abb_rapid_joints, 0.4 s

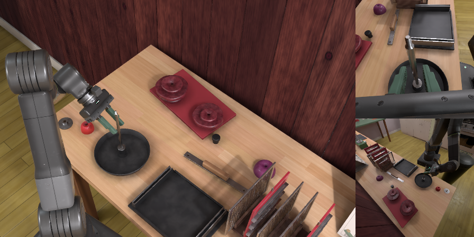R joints -44 35 103 -35 80 -31, 423 103 166, 5 -75 -66, -100 -6 0, 30. Torso joints 471. Base. Camera -244 -587 1420, 51 34 -79, 56 -83 0
MoveAbsJ [-44.2,35.3,102.7,-35.1,80.3,-30.6], vmax, fine, tool0;
g_MoveTo 29.9;
Set_torso [471.2];
Set_base [0.0,0.0,0.0];

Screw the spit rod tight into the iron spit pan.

MoveAbsJ [-41.0,24.6,104.0,-30.1,73.5,-43.7], vmax, fine, tool0;
